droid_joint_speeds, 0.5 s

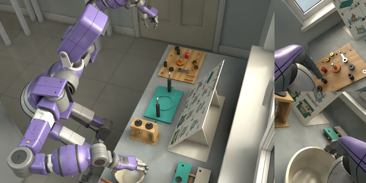R joints 123 98 -94 122 83 -48 7, 438 -365 65, 0 0 -100, 94 33 0, 96, tips 16 -26 115, 21 118 117, 4 119 117, -13 114 117. L joints 126 101 -60 115 96 -82 12, 402 428 253, 0 0 -100, -100 9 0, 18, tips 15 -24 124, 15 -70 125, 6 -43 74, -10 -40 66. Torso joints 304. Base. Camera 696 -944 1287, -20 63 -75, 98 20 -8

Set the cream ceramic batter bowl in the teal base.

[0.05, 0.01, 0.11, 0.01, 0.08, -0.13, -0.01, 0.00, -0.002, 0.002, 0.000, 0.000, 0.000, 0.000, 0.000, 0.000, 0.000, 0.000, 0.000, 0.000, 0.00, 0.00, 0.00, 0.00, 0.00, 0.00, 0.00, 0.81, 0.000, 0.000, 0.000, 0.000, 0.000, 0.000, 0.000, 0.000, 0.000, 0.000, 0.000, 0.000, 0.000, 0.000, 0.000, 0.000]
